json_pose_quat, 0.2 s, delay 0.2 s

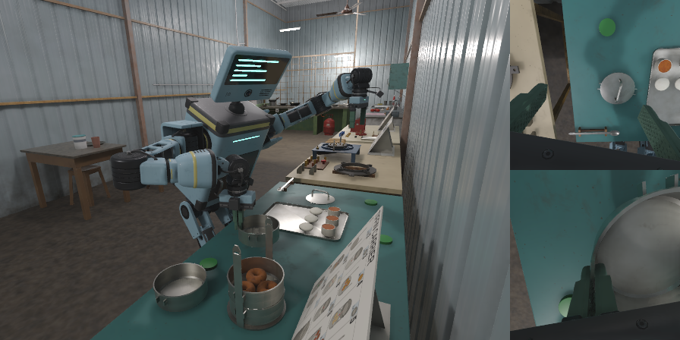R 379 -291 90, -1 0 -100, 89 46 0, 4. L 499 390 365, -1 0 -100, 0 -100 0, 110. Base. Camera 986 -897 534, -63 72 -28, 76 65 -3
{"right": {"position": [0.379, -0.291, 0.090], "rotation": [0.003, -0.520, -0.854, 0.000], "gripper": 0.004}, "left": {"position": [0.499, 0.390, 0.365], "rotation": [0.002, -1.000, 0.000, 0.003], "gripper": 0.110}, "base": [0.000, 0.000, 0.000]}

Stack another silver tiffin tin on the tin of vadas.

{"right": {"position": [0.454, -0.311, 0.147], "rotation": [0.001, -0.386, -0.923, 0.001], "gripper": 0.000}}
